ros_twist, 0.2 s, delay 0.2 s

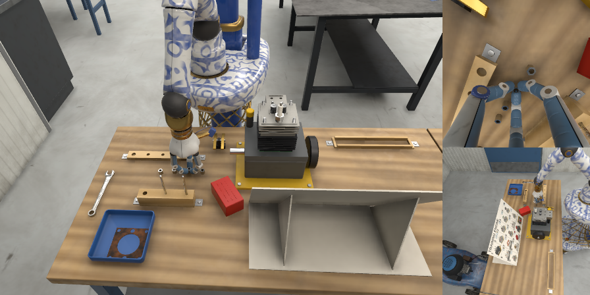R 465 52 757, 0 1 -100, 98 21 0, 7, tips 0 -12 146, 10 5 146, -10 6 146. Base. Camera 1024 341 1450, -68 -22 -70, -26 96 -4

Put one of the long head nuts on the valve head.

twist: {linear: {x: -0.015, y: 0.028, z: 0.082}, angular: {x: 0.00, y: 0.00, z: 0.00}}
gripper: {position: 0.000}
thumb: {thumb_x: 0.000, thumb_y: 0.000, thumb_z: 0.000}
index: {index_x: 0.000, index_y: 0.000, index_z: 0.000}
middle: {middle_x: 0.000, middle_y: 0.000, middle_z: 0.000}
cmd_vel: {linear: {x: 0.000, y: 0.000}, angular: {z: 0.00}}
